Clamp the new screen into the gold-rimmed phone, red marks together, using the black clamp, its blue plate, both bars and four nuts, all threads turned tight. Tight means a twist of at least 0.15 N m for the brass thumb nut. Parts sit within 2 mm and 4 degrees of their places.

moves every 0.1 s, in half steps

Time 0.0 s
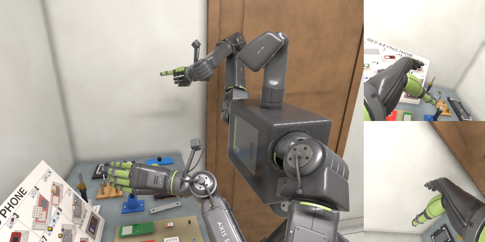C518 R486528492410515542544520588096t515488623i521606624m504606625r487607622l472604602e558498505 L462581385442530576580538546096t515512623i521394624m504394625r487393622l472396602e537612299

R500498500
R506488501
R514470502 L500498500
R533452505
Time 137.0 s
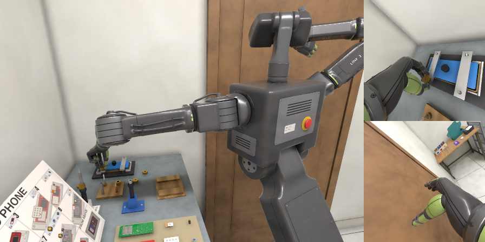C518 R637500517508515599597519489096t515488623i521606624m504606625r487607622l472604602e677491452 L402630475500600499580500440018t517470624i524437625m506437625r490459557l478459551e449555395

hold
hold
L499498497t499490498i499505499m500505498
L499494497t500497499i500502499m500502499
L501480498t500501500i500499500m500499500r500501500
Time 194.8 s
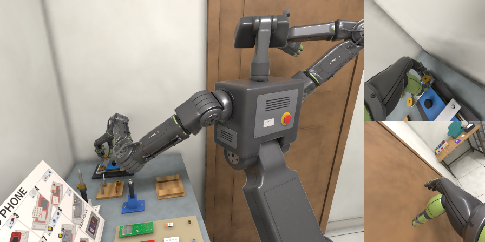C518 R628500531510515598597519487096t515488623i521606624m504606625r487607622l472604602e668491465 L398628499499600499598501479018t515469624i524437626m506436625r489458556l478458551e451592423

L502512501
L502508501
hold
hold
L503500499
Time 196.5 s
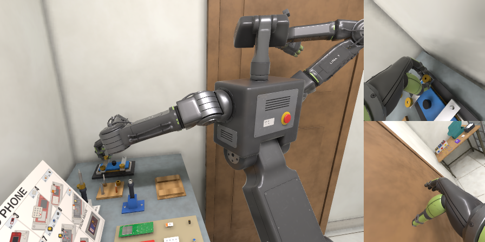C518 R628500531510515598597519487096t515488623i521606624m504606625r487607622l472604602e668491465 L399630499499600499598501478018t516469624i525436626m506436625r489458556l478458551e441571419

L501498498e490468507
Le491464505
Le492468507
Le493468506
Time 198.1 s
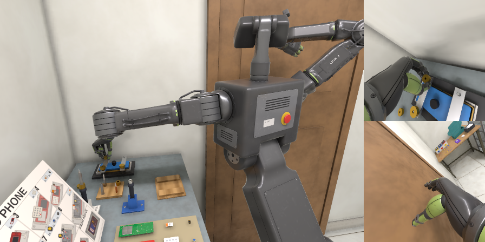C518 R628500531510515598597519487096t515488623i521606624m504606625r487607622l472604602e668491465 L399630499500600498580499440017t516469624i524436625m505437625r490457556l478458551e438557416

L501498498500572500500
L503498499502564501500
L502500501502560501500
L502500501500558500500
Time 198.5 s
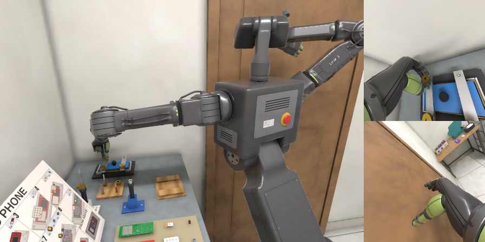C518 R628500531510515598597519487096t515488623i521606624m504606625r487607622l472604602e668491465 L399630499499600499544499410017t516468624i524436625m505436625r490457556l478458551e438555412

L502498501500558500500
L502500501500560500500
L503500504500568500500e507540528
L503500504501574498500
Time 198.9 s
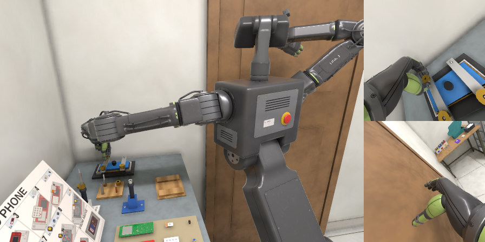C518 R628499530510515598597519487096t515488623i521606624m504606625r487607622l472604602e668491465 L398630499499600499499499400017t515469624i524436625m505436625r490457556l478458551e439561416

L504500502503568499500
L504500502502556501500t501485495
L504500502500526500500t500493498i499504499m500503499
L505498503500486500500t501500500i500499500m500499500
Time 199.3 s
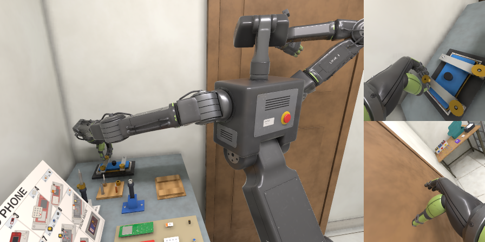C518 R628500531510515598597519487096t515488623i521606624m504606625r487607622l472604602e668490465 L398630499500600500471500404018t515470624i524437625m505437624r490457556l478458551e440565427

L504498502497454501500t500502500i500497500m500497500
L503500499497436501500t501503500i500495500m500495500
L503498499499430502500t501505500i500494500m500494500r500501502l500501502
L502496501501434503500r500503504l501502503
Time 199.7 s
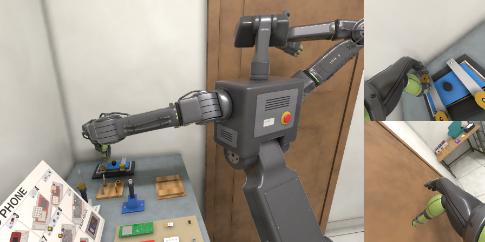C518 R628499530510515598597519487096t515488623i521606624m504606625r487607622l472604602e668490465 L399631499499600499516499401029t515475624i524431625m505430625r490458557l478459552e439562415

L503494504501438503500m501498500r500502507l501502506
L504496502500440500500
L502496501500438500500r500500504l500500503
L502498501500436500500l500500502e502508496
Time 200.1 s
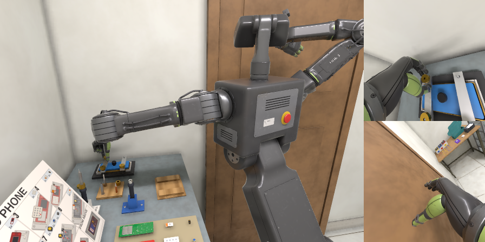C518 R628500531510515598597519487096t515488623i521606624m504606625r487607622l472604602e668490465 L399630499500600498558499418032t515476624i524430625m506429625r490459564l478460558e439559412

L501496503502432501500m500499500r500500502l500500502e503522504
L502498501501422503500t500494499i499503500m500501500r500500501
L499494502501416503500t500495500i500506500m500505500r500500501
L499496502499430502500t500500501i499500500m500500501
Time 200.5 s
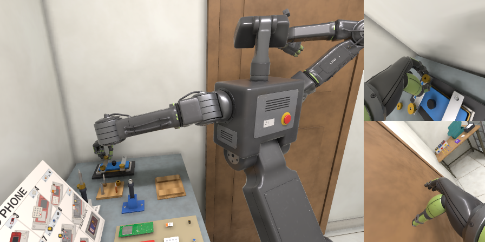C518 R628499530510515598597520487096t515488623i521606624m504606625r487607622l472604602e668491465 L399630499500600500592500462024t515472624i524433625m506432625r490460566l478461559e439563416

L502498501499454502500t500495499i500503499m500502499r500500499l501500499
L502498501500494500500t501487496i499507498m500506498r500500497l501500497
L500498500498534499500t501482495i499509498m500509498
L499498497498564499500t501486496r500500497l501500497
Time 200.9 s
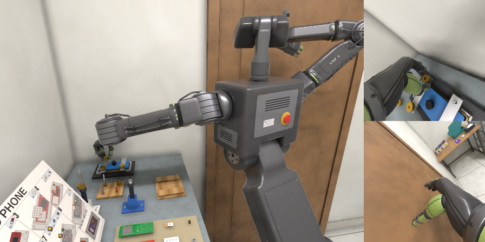C518 R628500531510515598597519487096t515488623i521606624m504606625r487607622l472604602e668491465 L399630499500600498590500457018t516468623i523435625m506434624r490460563l479461557e439564417

L501498498501580498500t501486496i499507498r500500497
L501498498501578498500t500485496i499508498m500506498l500499498
L500500500500570500500m499507497r500500497l500500498e501486485
L500500500500566500500l500500498
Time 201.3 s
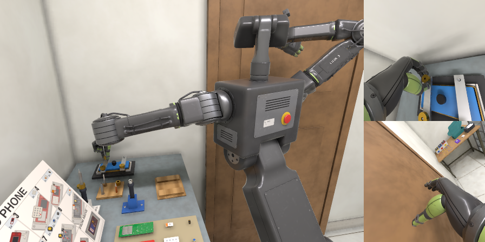C518 R628499530510515598597519487096t515488623i521606624m504606625r487607622l472604602e668491465 L399630499499600498554499416018t516468624i524436625m506435624r490460559l479460554e439561411

L500498500501562498500r500499497l500499498
L502498501501562498500
L501498503502564501500
L501498503502568501500t500485495m501506498r500499499l500499499
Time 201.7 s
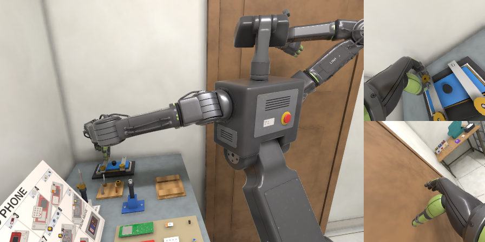C518 R628500530510515598597519487096t515488623i521606624m504606625r487607622l472604602e668490465 L399630499499600499511499401018t516468624i523436625m505435624r490459557l478459552e439563414

L501498503500572500500e503534554
L503498504501568498500
L503498504501556498500t500486495i499507498m500505498r500499499
L503498504500522500500t500494498i500503499m500502499
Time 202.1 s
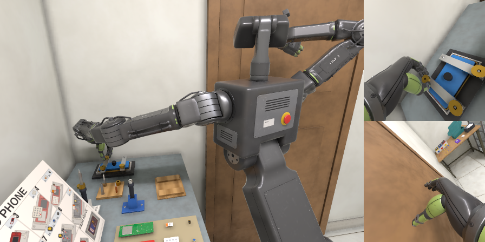C518 R628499530510515598597519487096t515488623i521606624m504606625r487607622l472604602e668491465 L398630499500600500470500405018t516469624i524436625m506435624r490458556l478458551e440568426

L505498504499482502500t500501500i500499500m500499500r500501500
L504498502499450502500t500502500i500497500m500497500r500501501
L503498499499432502500t500503500i500495500m500495500
L503498499499428502500i500496500m500498500
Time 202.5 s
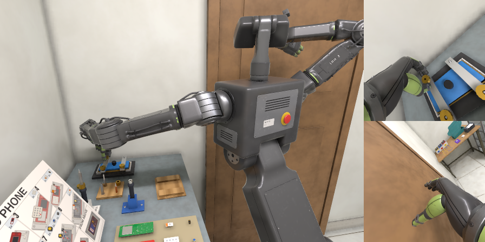C518 R628499530510515598597519487096t515488623i521606624m504606625r487607622l472604602e668491465 L398630499499600499506499400026t515473624i524433625m506431624r490459557l478458551e440566417

L503498499500432500500i500498500
L504498502502434501500t500503500m500500501r500501503l501502503
L504498502500434500500i500499501m500499501r500501506l500501502
L504498502500434500500l500502505e502504496
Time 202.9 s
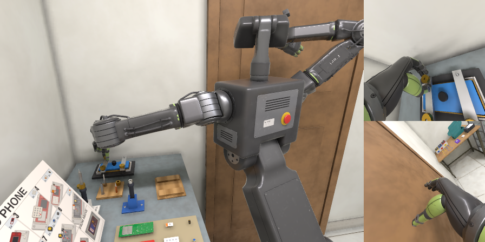C518 R628500531510515598597519487096t515488623i521606624m504606625r487607622l472604602e668491465 L399630499500600499552499415030t515475624i524431625m506431625r490460561l478460554e439563411

L501496503499432502500t500500501i500501500m500501500r500500506l501501506
L499498502499424502500t500497500l501501505e503522517
L499496502501414503500t501491498i499504499m500504499r499500500l500500501
L502498501501422503500t501486496i499506498m500507498r500500497l500500497
